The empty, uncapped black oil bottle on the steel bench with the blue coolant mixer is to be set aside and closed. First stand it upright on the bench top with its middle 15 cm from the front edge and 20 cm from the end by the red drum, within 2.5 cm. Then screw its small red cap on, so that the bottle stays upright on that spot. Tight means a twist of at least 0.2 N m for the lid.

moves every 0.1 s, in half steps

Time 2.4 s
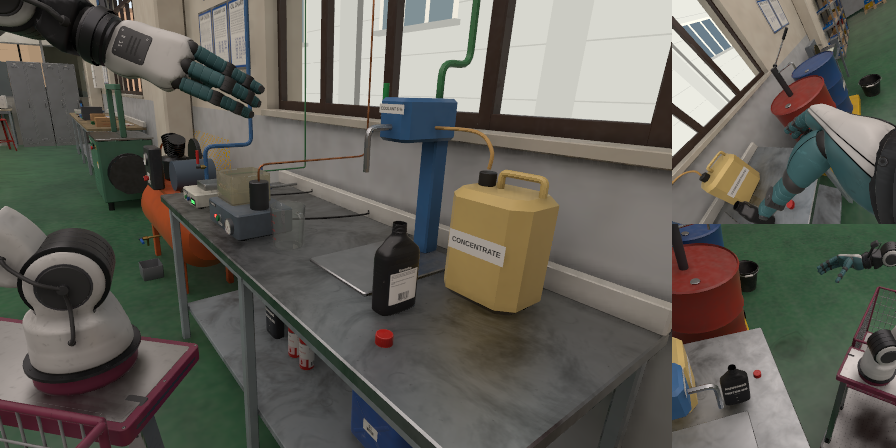C518 R463498392561542567571510430096t515488623i521606624m504606625r487607622e320502366

R499498498
R506506500502498499500
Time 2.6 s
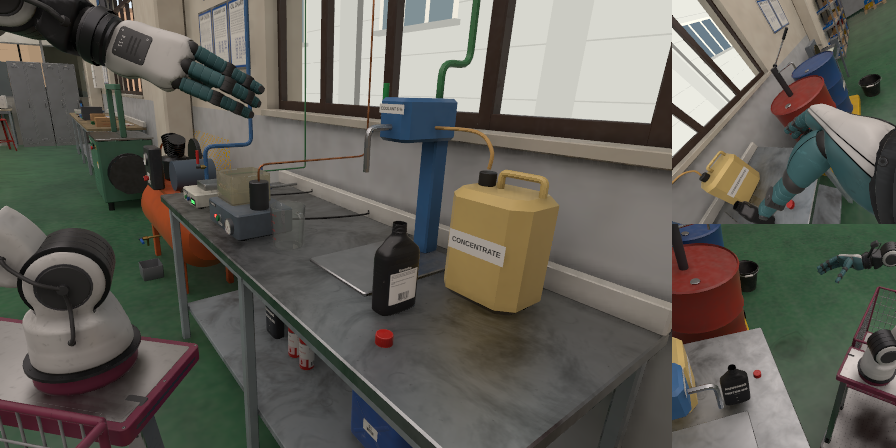C518 R463498392561542567571510430096t515488623i521606624m504606625r487607622e320502366

R520518504506496498500
R536536511510492497500
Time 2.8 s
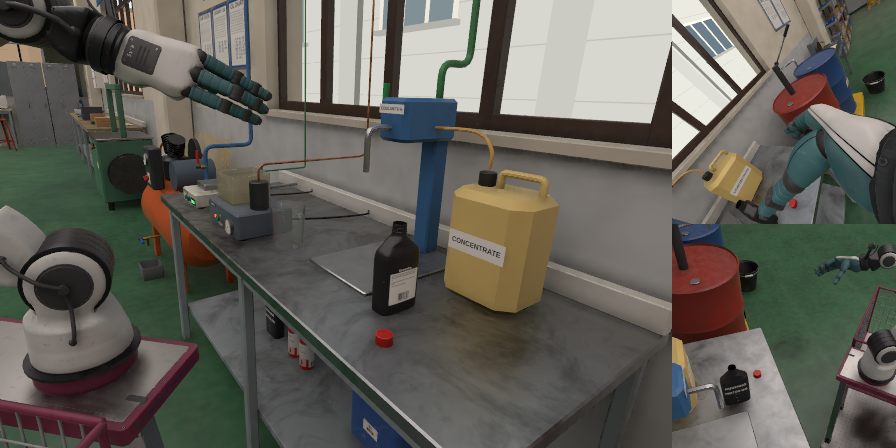C518 R465500393560541569572510431096t515488623i521606624m504606625r487607622e321502365

R553554518515488495500
R566564525516488494500
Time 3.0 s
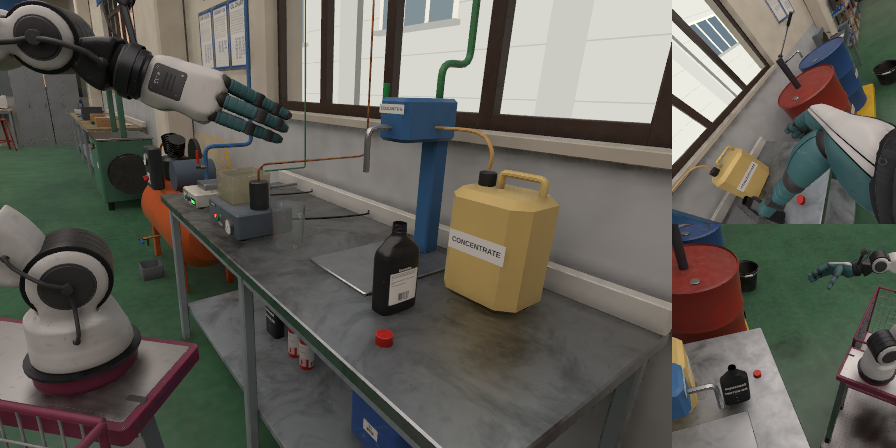C518 R471506395558536573575513435096t515488623i521606624m504606625r487607622e326499360

R575572533518488493500
R582568543513490491500
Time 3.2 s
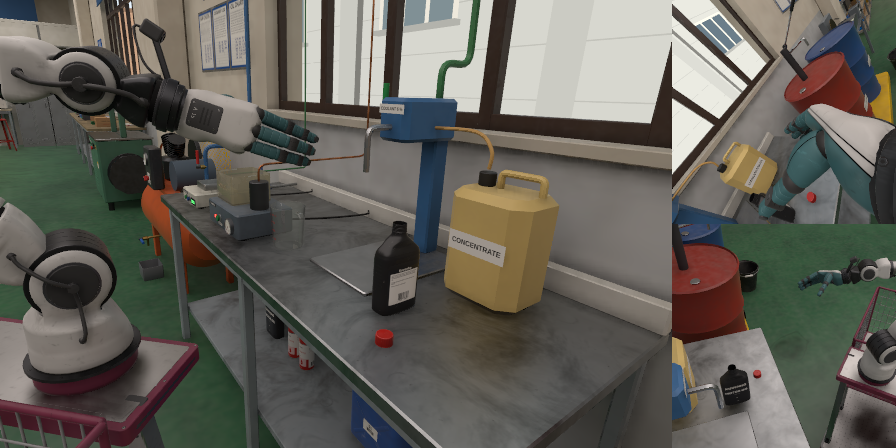C518 R481516401554528579579515441096t515488623i521606624m504606625r487607622e335494355

R581556554504494489500
R581542567497500487500
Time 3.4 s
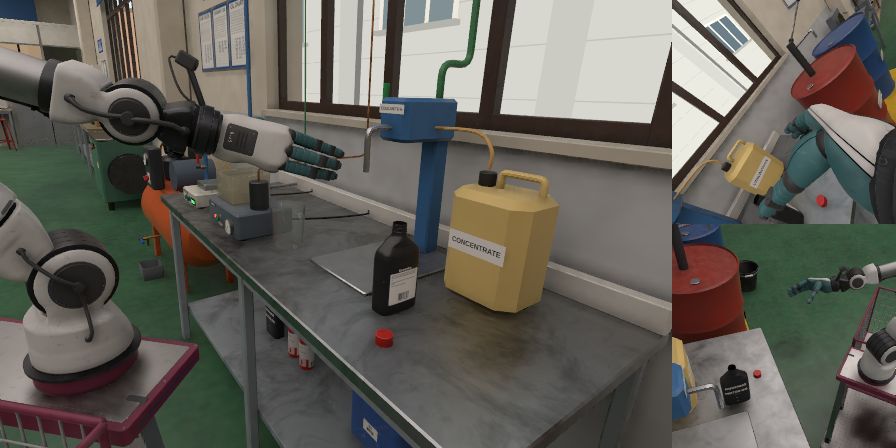C518 R488520406553526580581513442096t515488623i521606624m504606625r487607622e347487355

R581528576490506485500
R579520583487508485500
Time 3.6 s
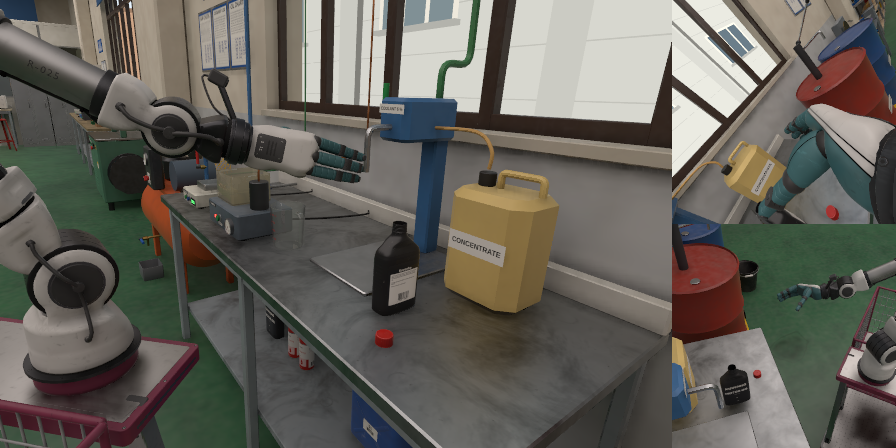C518 R499524416557526578580504440096t515488623i521606624m504606625r487607622e359476366

R579520585484510485500
R576524585484512487500
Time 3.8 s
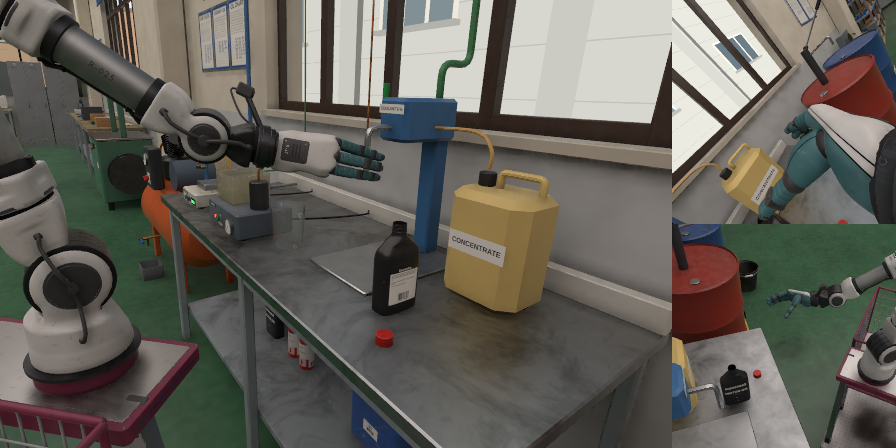C518 R508527426561528574578496437096t515488623i521606624m504606625r487607622e372469381

R573530585485512492500
R567536585489512496500
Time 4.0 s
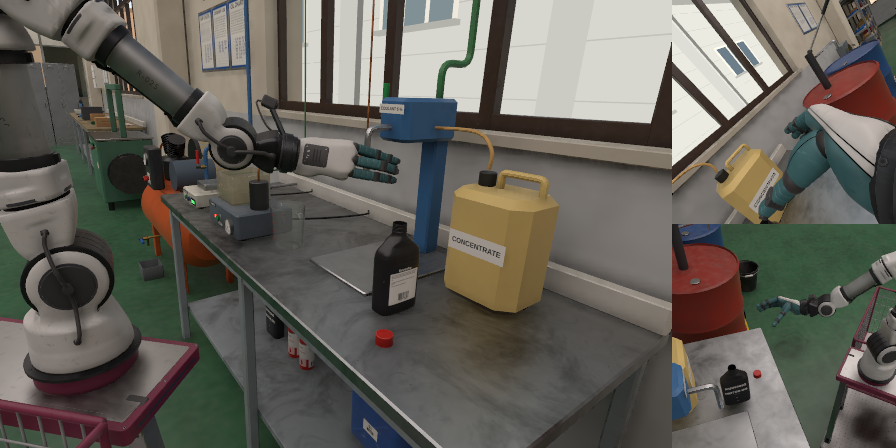C518 R516531435565530570575491434096t515488623i521606624m504606625r487607622e384466393

R563546586490514501500
R556554584492516507500
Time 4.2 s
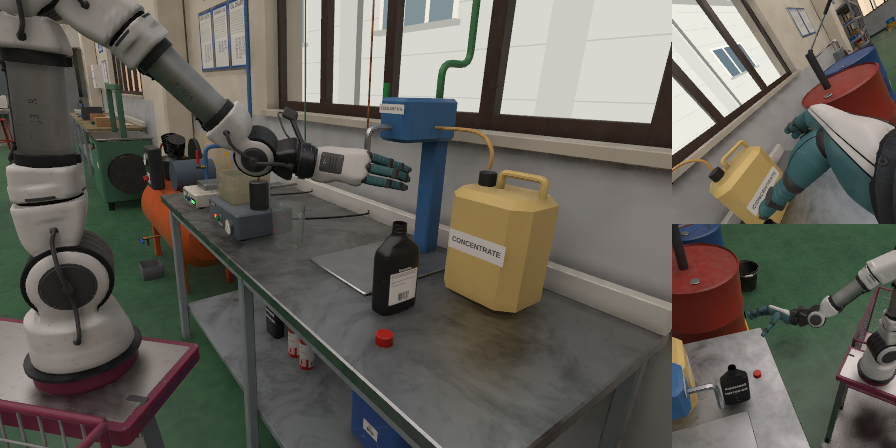C518 R523537445568534565571490430096t515488623i521606624m504606625r487607622e396465401

R549560579495516512500
R545566580496516517500
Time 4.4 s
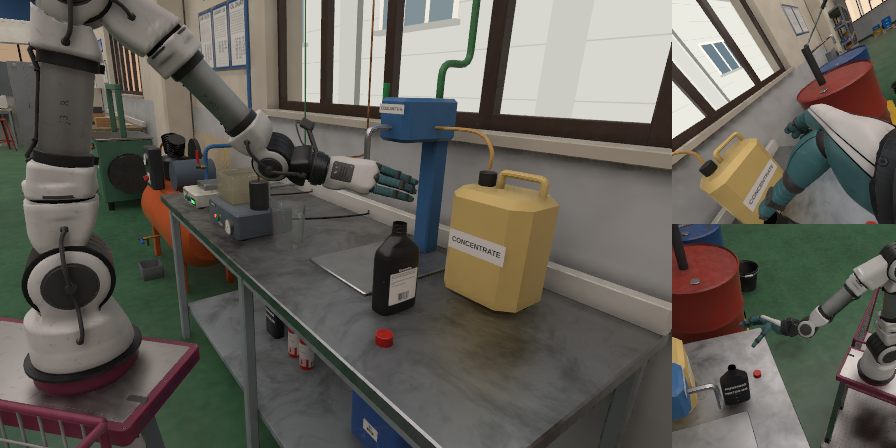C518 R528542451570538561568491427096t515488623i521606624m504606625r487607622e407466408

R541570575497516518500
R537568571497516518500
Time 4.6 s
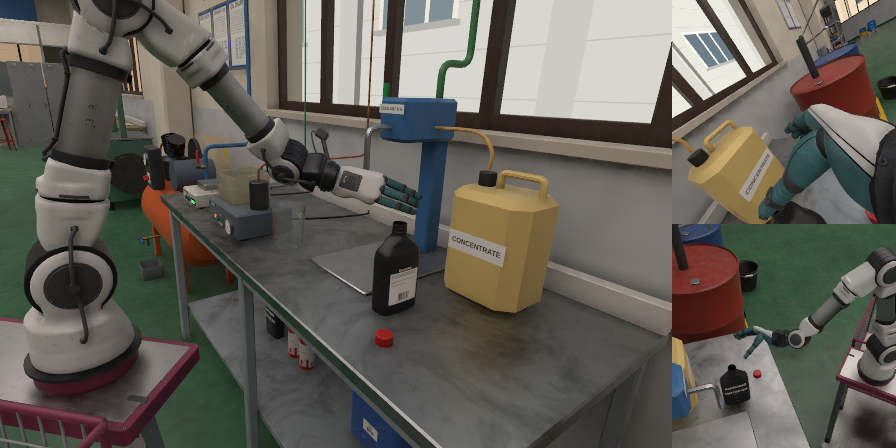C518 R533553462571545555563496422096t515488623i521606624m504606625r487607622e416469416

R532558559499514517500
R525544547499510514500
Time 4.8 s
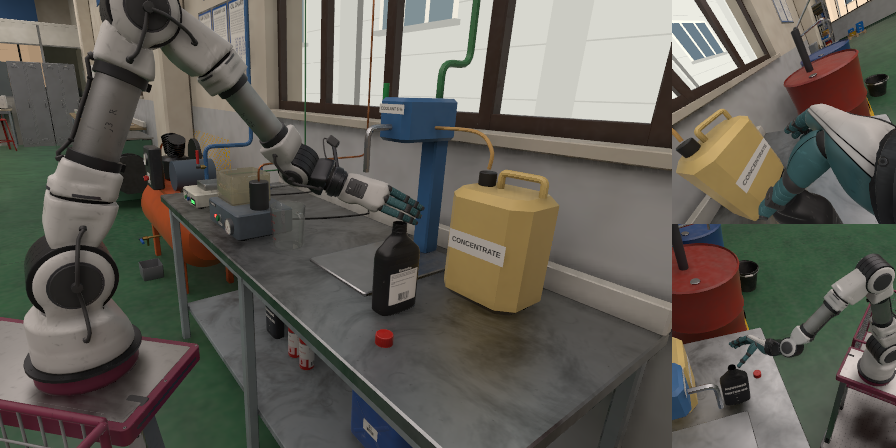C518 R537559468570549551559499419096t515488623i521606624m504606625r487607622e423472423

R516528531499506508500
R507512518
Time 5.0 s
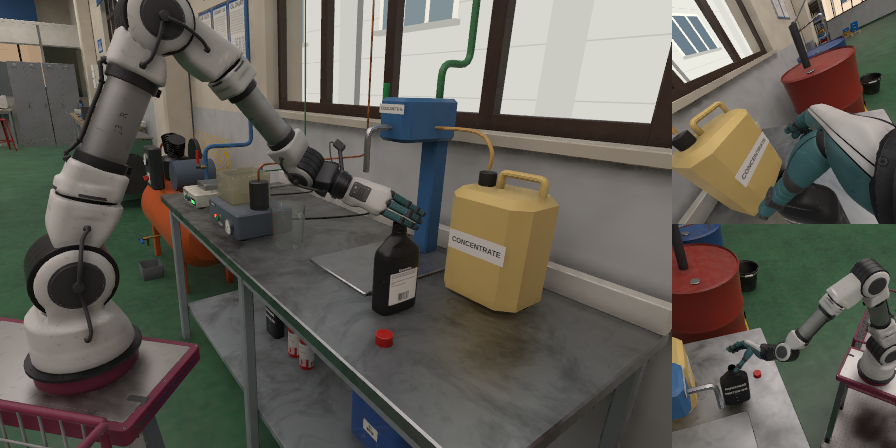C518 R538562471570551550558500418096t515488623i521606624m504606625r487607622e426474426

hold
R499498498500502500500
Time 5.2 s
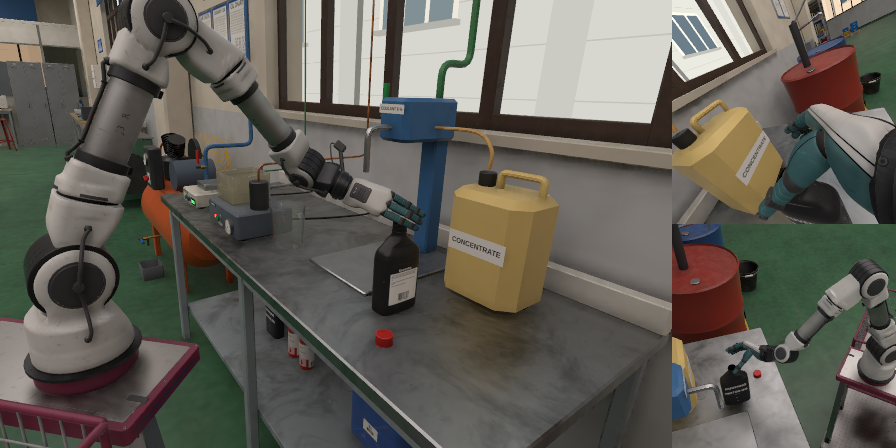C518 R539562472570551550558500418096t515488623i521606624m504606625r487607622e427474427

hold
R497496497500500500500
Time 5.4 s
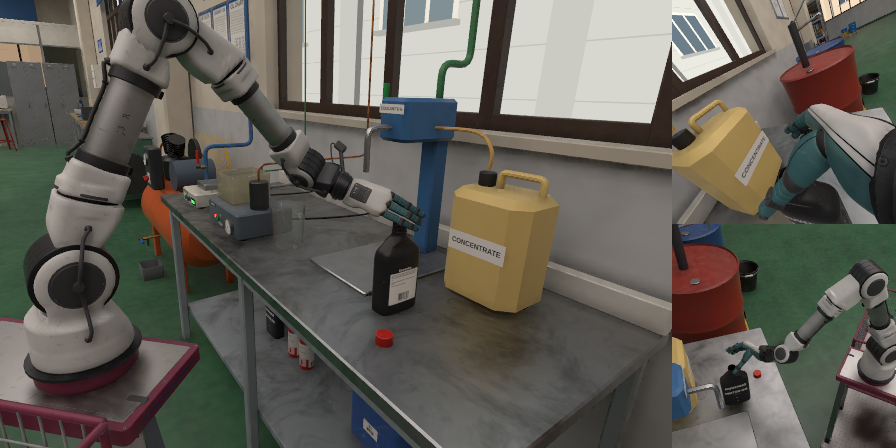C518 R539563472570552549557500418096t515488623i521606624m504606625r487607622e427474428

Rt500501500i500499500m500499500r500499500
R499506498t500505501i500495501m500495500r500495500
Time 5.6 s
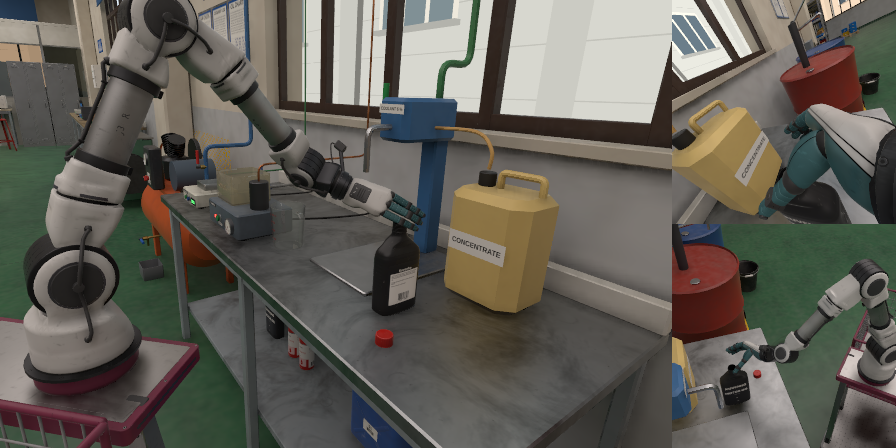C518 R539563471570552549557500418096t515489623i521604625m504606625r488606622e427474427

R498524501498500501500i500493501
R498548501t500505501m500495500r500495500
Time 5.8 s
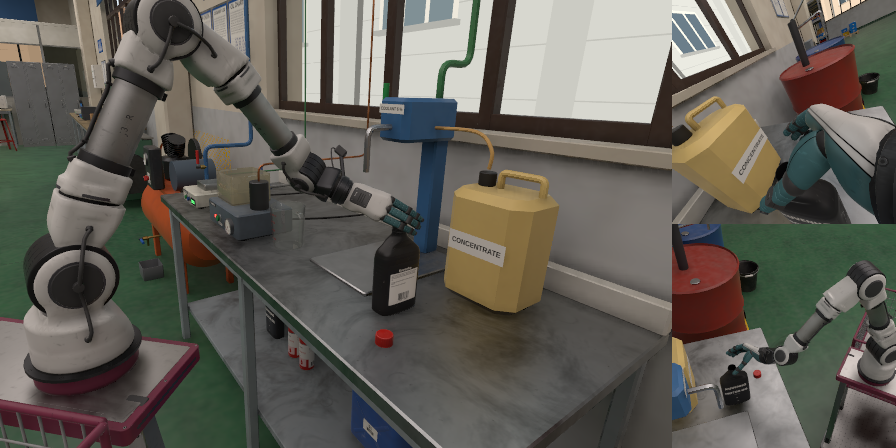C518 R539566472570552549557500418093t515493624i521599625m504602625r488602622e429475429

R497570503498500504500t500505501m500499500r500494500e545526525
R497580503t500516502i500493501m500496500r500494500
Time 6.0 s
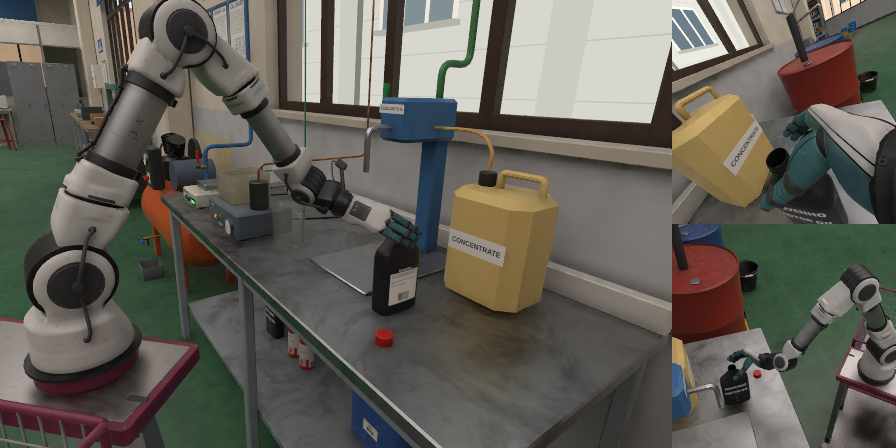C518 R539576472569554548557500418088t515496625i521598625m504601625r488598622e433478432

R498572501497500503500t500505500i500496500m500495500r500496500
R497564503t500500499m500495500
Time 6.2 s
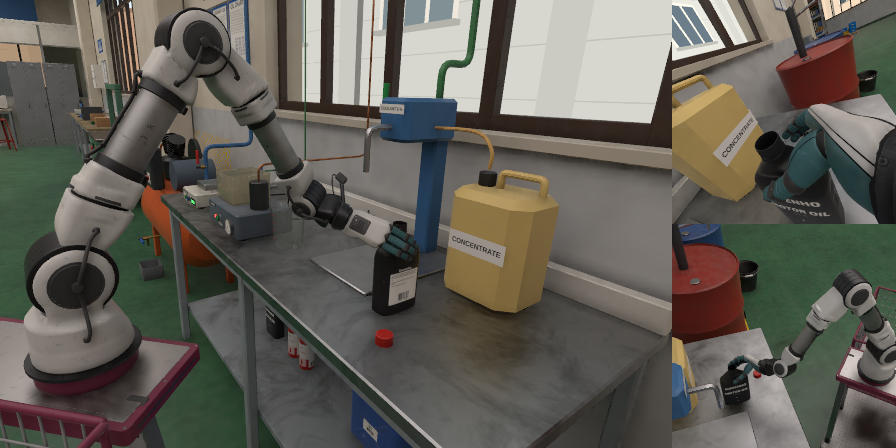C518 R539584473569555548557500418077t515503625i521593626m504597625r488595622e438481435

R497562503500500503500t500504500i500497500
R496550501500500503500t501521500i500488501m500493500
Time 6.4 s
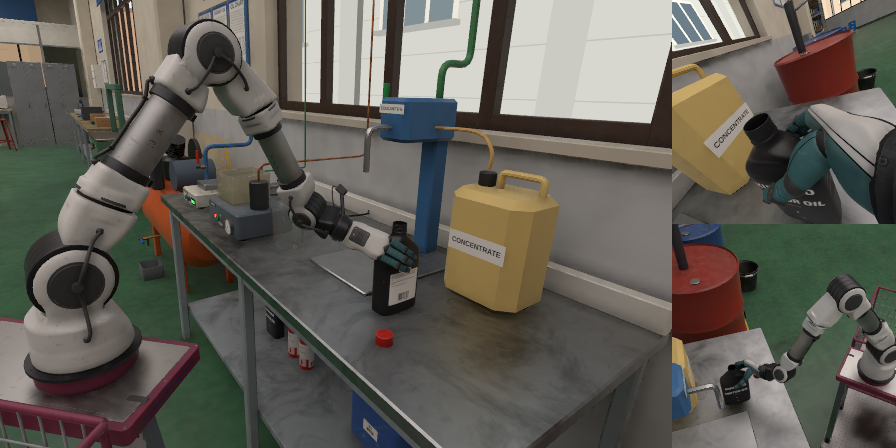C518 R539590473568556548557500418074t515504625i521592626m504595625r488595622e442485438

R497538500498500501500t500498500i500501500m500499500
R499522498
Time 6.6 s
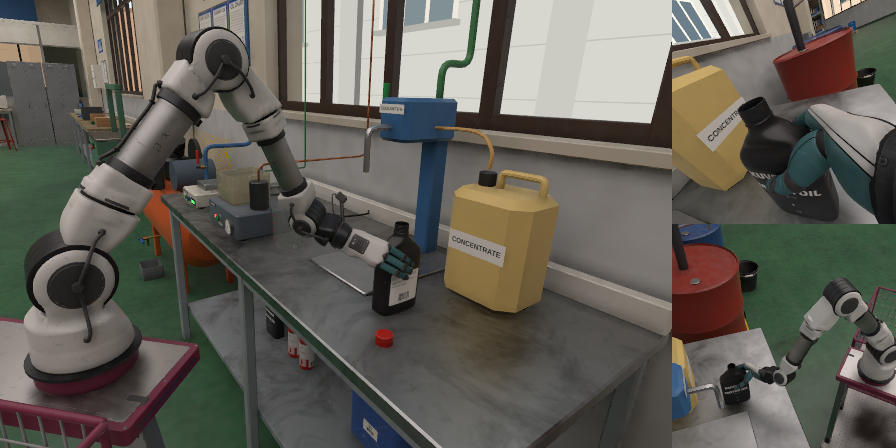C518 R538594473568556547557500418062t516512626i521587626m504592625r488595622e445487440

Rt499487499
hold
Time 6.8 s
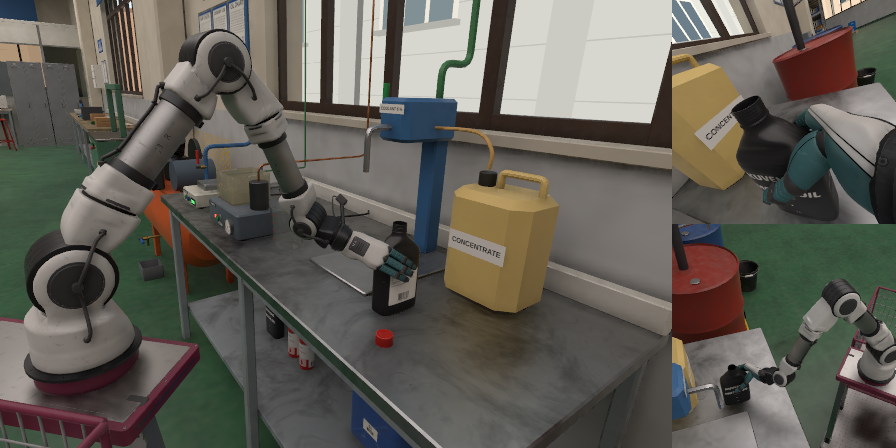C518 R539595473568556547557500418078t515500625i521594626m504594625r488595622e445488441

R497496500
hold
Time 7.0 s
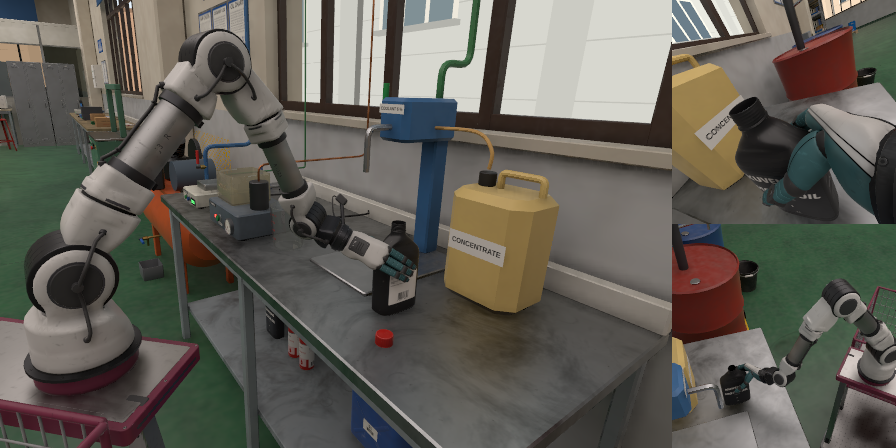C518 R539595473568556547557500418079t515500625i521594626m504594625r488595622e445488441

hold
hold
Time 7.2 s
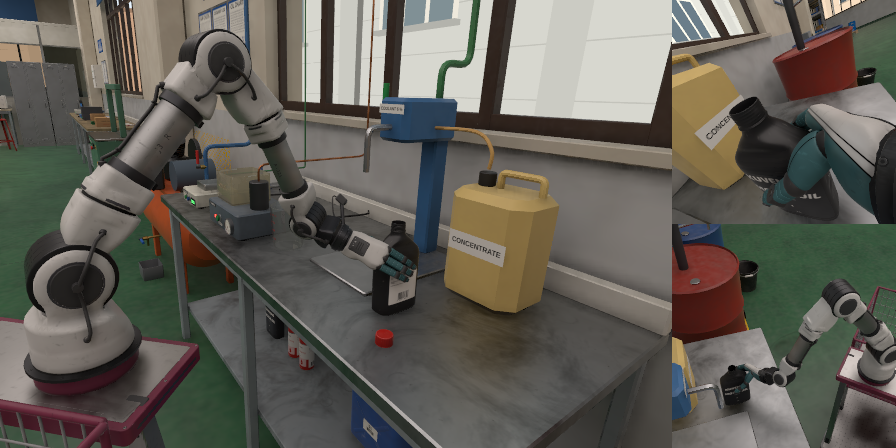C518 R539595473568556547557500418080t515499625i521594626m504594625r488595622e445488441

R496492498
R495492497
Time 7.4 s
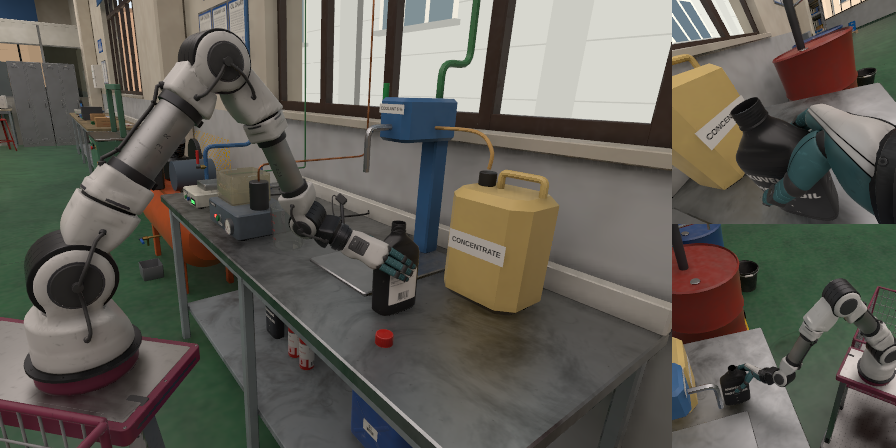C518 R538595473568556547557500418080t515499625i521594626m504594625r488595622e445488441

hold
hold
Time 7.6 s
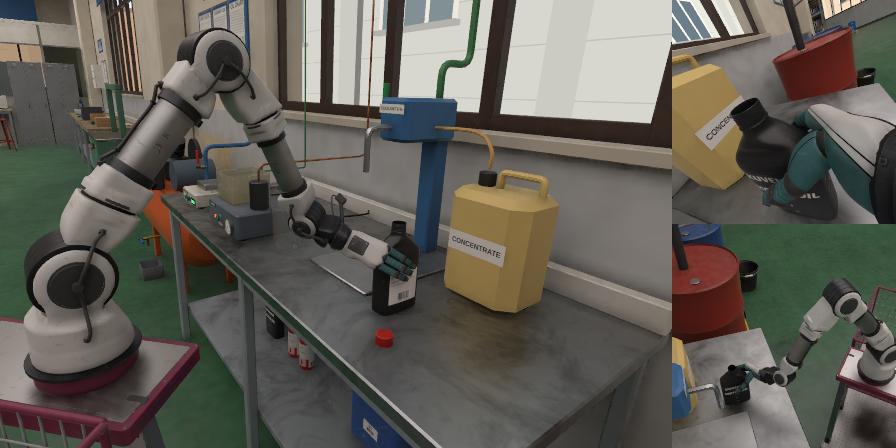C518 R538595473568556547557500418080t515499625i521594626m504594625r488595622e445488440

hold
hold
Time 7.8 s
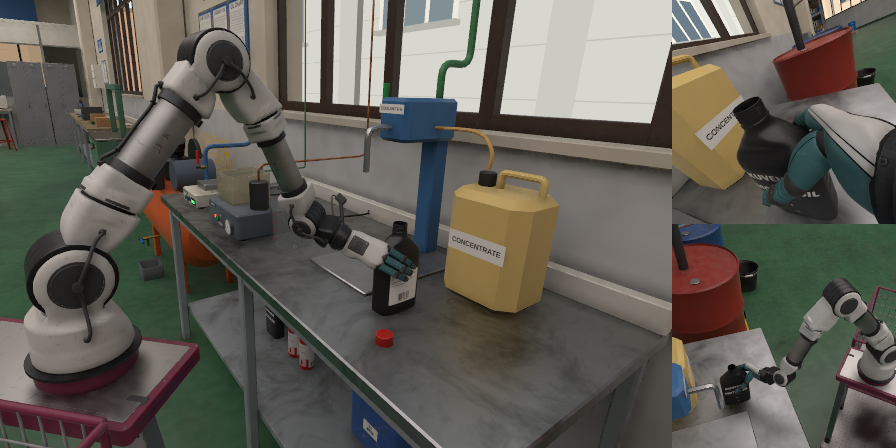C518 R538595473568556547557500418080t515499625i521594626m504594625r488595622e445488440

hold
hold
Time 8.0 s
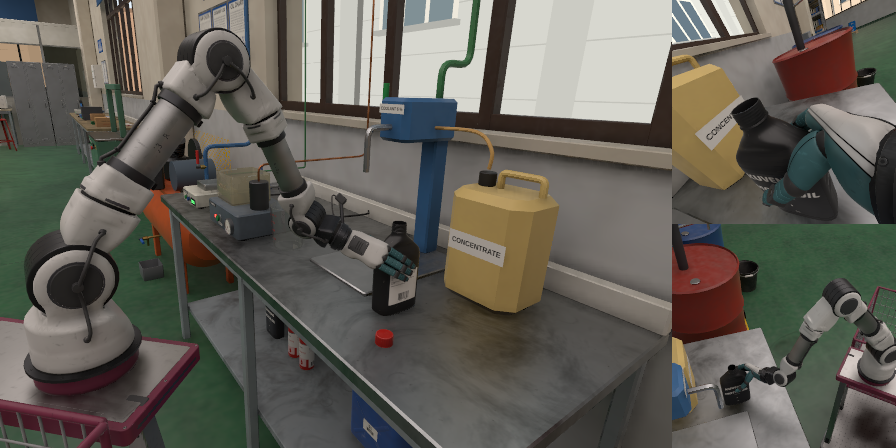C518 R538595473568556547557500418080t515499625i521594626m504594625r488595622e445488440

hold
hold
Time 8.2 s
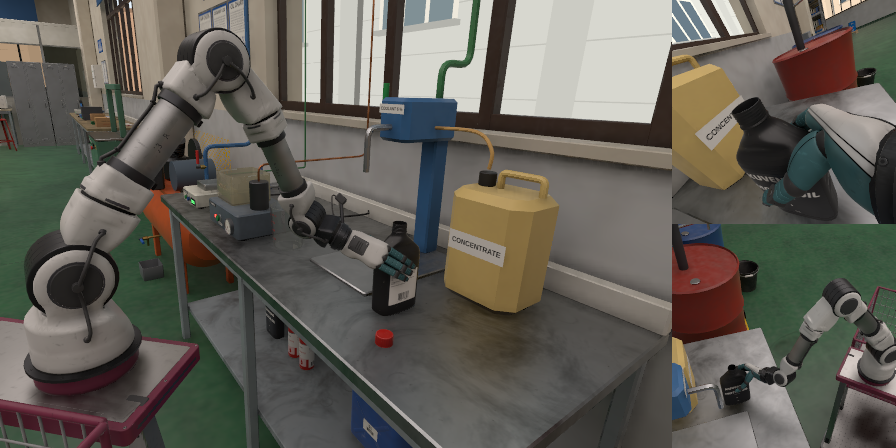C518 R538595473568556547557500418080t515499625i521594626m504594625r488595622e445488440

Rt500501500i500499500m500498500r500498500
Rt500504500i500496500m500495500r500495500
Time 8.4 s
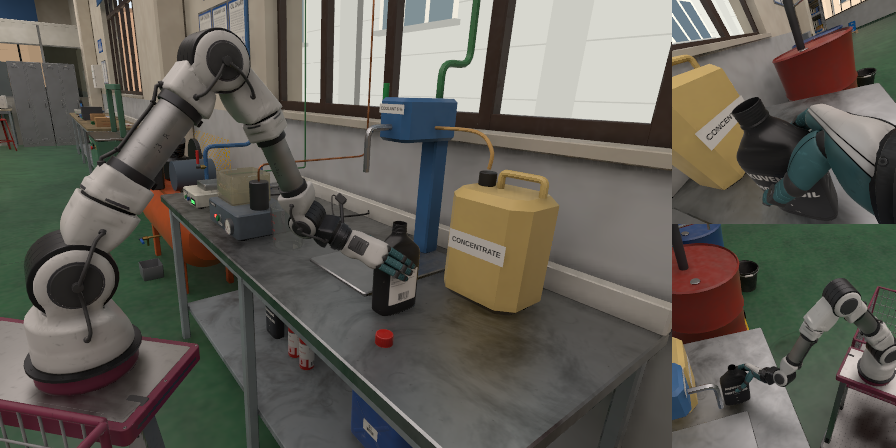C518 R538595473568556547557500418078t515500625i521593626m504593625r488594622e445488440

Rm500495500r500495500
Rt500504500i500496500m500495500r500495500
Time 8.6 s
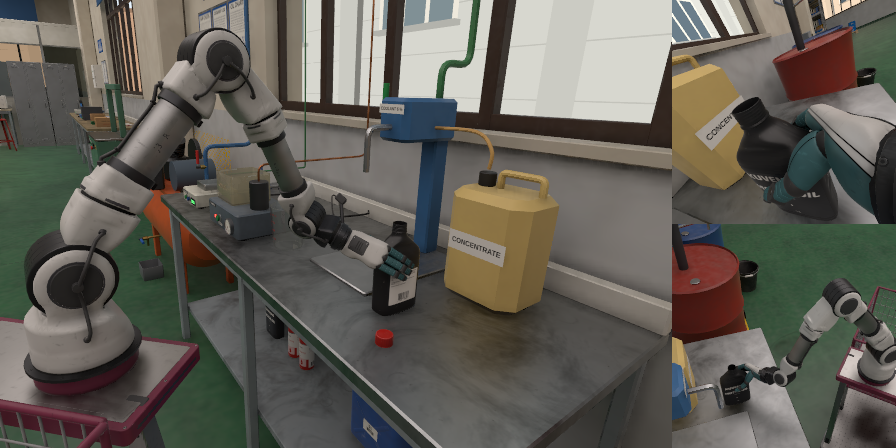C518 R538595473568556547557500418073t515503625i521591626m504590625r488591622e445488440

Rt500504500i500496500m500495500r500495500
Rt500504500i500496500m500495500r500495500
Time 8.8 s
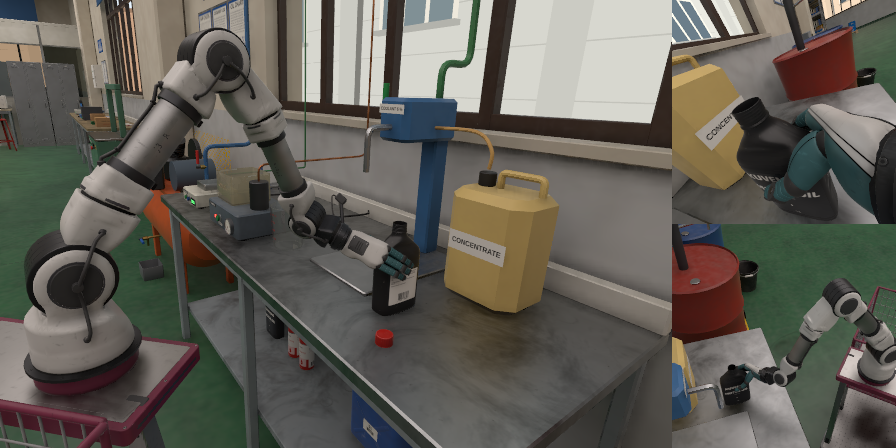C518 R538595473568556547557500418068t515505625i521588626m504587625r488588622e445488440

Rt500504500i500496500m500495500r500495500
Rt500504500i500496500m500495500r500495500
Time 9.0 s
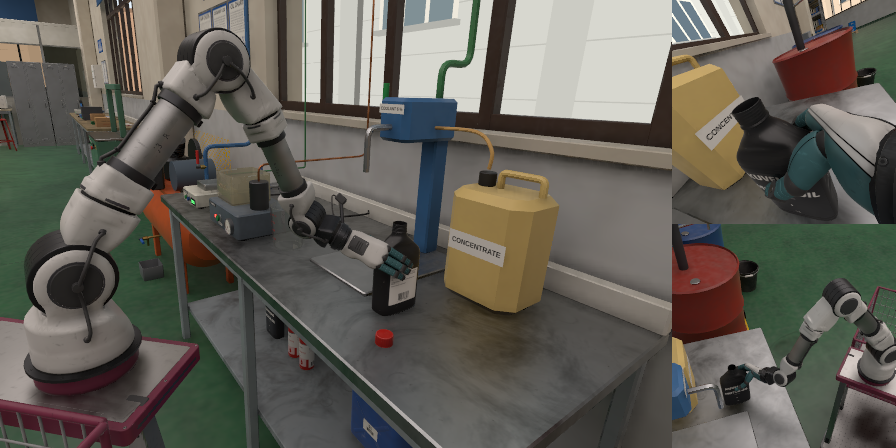C518 R538595473568556547557500418061t515508625i521585626m504583625r488584622e445488440

Rt500504500i500496500m500495500r500495500
Rt500504500i500496500m500495500r500495500
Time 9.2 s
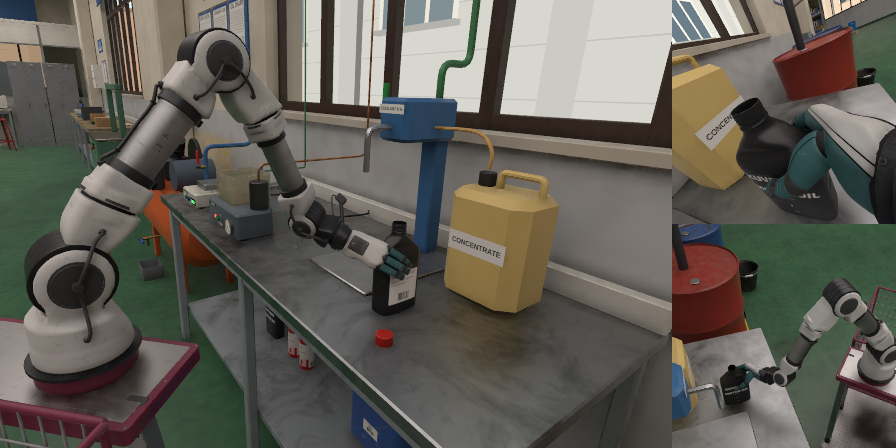C518 R538595473568556547557500418058t515509625i521583626m504581625r488581622e445488440

Rt500504500i500495500m500498500r500495500
Rt500499500i500495500m500501500r500495500
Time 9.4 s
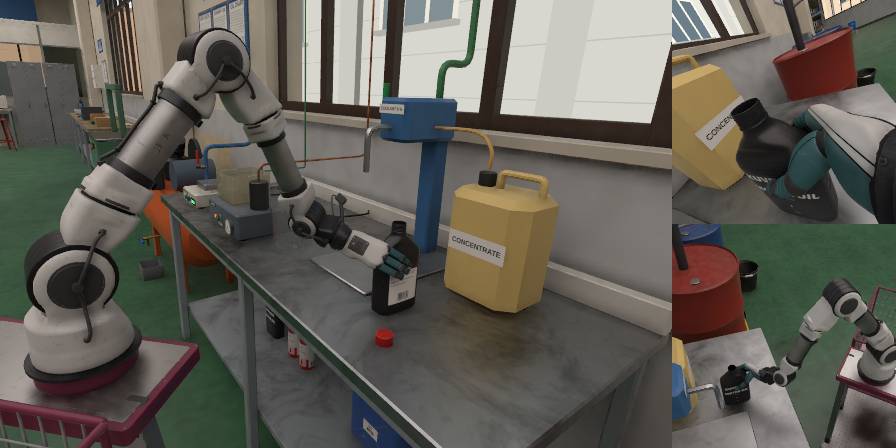C518 R538595473568556547557500418055t515510625i521580626m504580625r488579622e445488440

Ri500495500m500501500r500501500
Rt500507499i500497499m500497499r500499500
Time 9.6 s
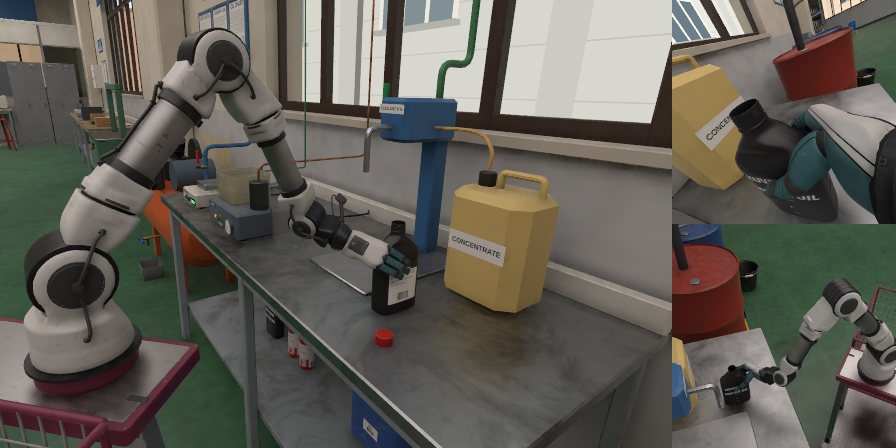C518 R538594473568556547557500418056t515508625i521578626m504581625r488579622e445488440

Rt501518498i500494499m500494499r500498500
Rt502526496i500489498m500493498
